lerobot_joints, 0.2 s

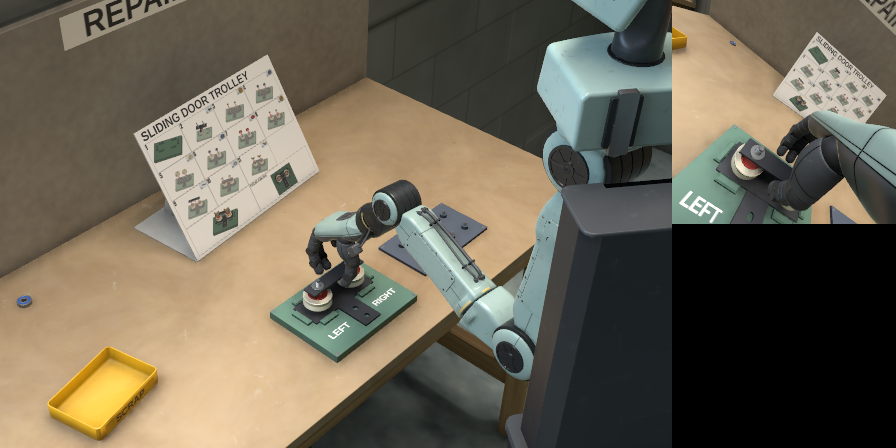R joints -32 2 112 5 -75 -7, 492 294 82, 3 2 -100, 78 63 3, 41, tips 19 26 148, 30 86 150, 8 86 150, -13 48 80. Torso joints 778. Base. Camera -1002 543 1390, 78 -13 -62, -16 -99 1
{"j1.pos": -31.5, "j2.pos": 1.7, "j3.pos": 111.8, "j4.pos": 4.6, "j5.pos": -75.0, "j6.pos": -7.1, "grip.pos": 35, "thumb_x.pos": 19.4, "thumb_y.pos": 26.2, "thumb_z.pos": 148.4, "index_x.pos": 30.4, "index_y.pos": 86.3, "index_z.pos": 149.6, "middle_x.pos": 8.4, "middle_y.pos": 86.0, "middle_z.pos": 149.7, "ring_x.pos": -13.3, "ring_y.pos": 48.2, "ring_z.pos": 79.9, "t1.pos": 778.0, "forward.pos": 0.0, "left.pos": 0.0, "turn_left.pos": 0.0}

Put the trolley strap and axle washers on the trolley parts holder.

{"j1.pos": -31.5, "j2.pos": 1.5, "j3.pos": 111.6, "j4.pos": 4.7, "j5.pos": -74.5, "j6.pos": -7.2, "grip.pos": 35, "thumb_x.pos": 19.5, "thumb_y.pos": 26.7, "thumb_z.pos": 148.4, "index_x.pos": 30.4, "index_y.pos": 86.4, "index_z.pos": 149.6, "middle_x.pos": 8.3, "middle_y.pos": 86.7, "middle_z.pos": 149.7, "ring_x.pos": -13.3, "ring_y.pos": 48.1, "ring_z.pos": 80.2, "t1.pos": 778.0, "forward.pos": 0.0, "left.pos": 0.0, "turn_left.pos": 0.0}
